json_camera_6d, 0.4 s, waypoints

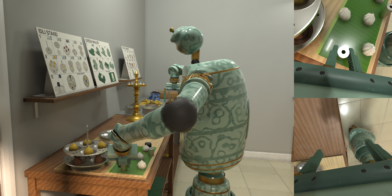R 182 20 1730, -4 100 -3, 99 4 -13, 110. L -94 269 1030, -3 66 75, 100 0 4, 26. Base. Camera 448, 1 -99 -14
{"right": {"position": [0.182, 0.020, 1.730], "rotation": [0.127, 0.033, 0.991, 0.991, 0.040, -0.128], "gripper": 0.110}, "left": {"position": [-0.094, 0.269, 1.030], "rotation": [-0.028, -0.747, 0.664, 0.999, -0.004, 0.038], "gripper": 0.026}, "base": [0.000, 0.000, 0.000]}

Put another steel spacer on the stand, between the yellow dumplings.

{"right": {"position": [0.182, 0.020, 1.730], "rotation": [0.127, 0.033, 0.991, 0.991, 0.040, -0.128], "gripper": 0.110}, "left": {"position": [-0.095, 0.249, 1.027], "rotation": [-0.032, -0.747, 0.664, 0.999, -0.004, 0.043], "gripper": 0.000}, "base": [0.000, 0.000, 0.000]}
